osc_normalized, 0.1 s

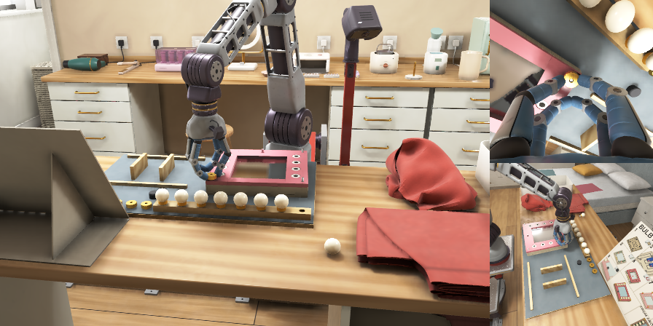R 735 -174 866, -1 0 -100, 59 -81 0, 16, tips 19 -16 146, 18 17 146, -18 5 143, -18 -5 142. Base. Camera 1786 86 1314, -92 -15 -37, -15 99 -2

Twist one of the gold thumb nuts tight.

[-0.007, 0.018, -0.001, -0.010, -0.008, -0.314, 0.97, 0.000, 0.000, 0.000, 0.000, 0.000, 0.000, 0.000, 0.000, 0.000, 0.000, 0.000, 0.000, 0.000, 0.000, 0.000]
